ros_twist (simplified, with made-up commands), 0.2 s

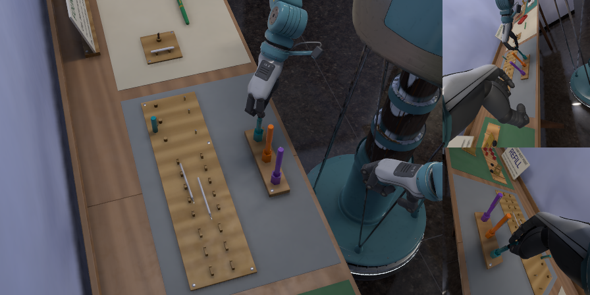R 338 -250 124, 0 1 -100, 100 4 0, 0, tips 11 40 123, 22 54 125, 4 53 124. L 421 99 206, 0 0 -100, 0 100 0, 29, tips 16 -17 107, 16 -77 108, 6 -44 75. Base. Camera 1018 160 1097, -45 -35 -82, -62 79 0

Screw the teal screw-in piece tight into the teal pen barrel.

right_twist: {linear: {x: 0.002, y: -0.007, z: -0.001}, angular: {x: 0.04, y: -0.02, z: -2.05}}
right_gripper: {position: 0.000}
right_thumb: {thumb_x: 0.000, thumb_y: 0.000, thumb_z: 0.000}
right_index: {index_x: 0.000, index_y: 0.000, index_z: 0.000}
right_middle: {middle_x: 0.004, middle_y: 0.000, middle_z: 0.005}
left_twist: {linear: {x: 0.000, y: 0.000, z: 0.000}, angular: {x: 0.00, y: 0.00, z: 0.00}}
left_gripper: {position: 0.029}
left_thumb: {thumb_x: 0.000, thumb_y: 0.000, thumb_z: 0.000}
left_index: {index_x: 0.000, index_y: 0.000, index_z: 0.000}
left_middle: {middle_x: 0.000, middle_y: 0.000, middle_z: 0.000}
cmd_vel: {linear: {x: 0.000, y: 0.000}, angular: {z: 0.00}}
